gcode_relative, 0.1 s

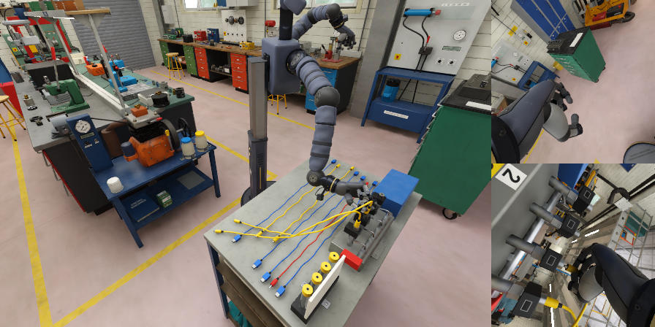R 77 -886 197, 5 -99 -9, 100 4 8, 0, tips 15 40 105, 18 61 107, 6 32 86, -10 43 56, -22 42 51. L 411 -19 546, 0 0 -100, -100 0 0, 13, tips 17 -27 106, 17 -67 107, 6 -43 74, -10 -40 66, -21 -39 60. Base. Camera -421 -1331 807, 13 80 -59, 98 -19 -4

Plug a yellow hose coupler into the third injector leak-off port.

T1 G91 G1 X-1.0 Y0.4 Z-4.3 A0.0 B0.0 C0.2 S0.0
T2 G91 G1 X0.0 Y5.5 Z-0.9 A-0.2 B0.0 C0.0 S13.2
